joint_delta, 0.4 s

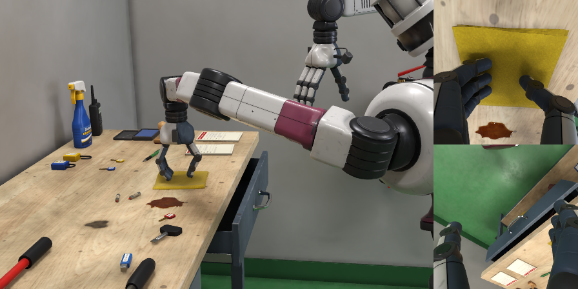R joints 152 11 76 93 -44 -86 -15, 460 25 1128, 0 0 -100, 0 100 0, 126, tips 0 -75 145, 23 74 147, 0 74 147, -23 74 147. L joints 124 29 56 55 -63 -81 71, 725 314 926, 0 0 -100, -61 -79 0, 39, tips 0 29 145, 23 -28 147, 0 -28 147, -23 -28 147. Torso joints 135. Camera -675 1112 1451, 80 -53 -27, -56 -83 -4

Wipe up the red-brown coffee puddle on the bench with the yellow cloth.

R500500500499500500499500 L494500497500500508499501t500500500i500500500m500500500r500500500
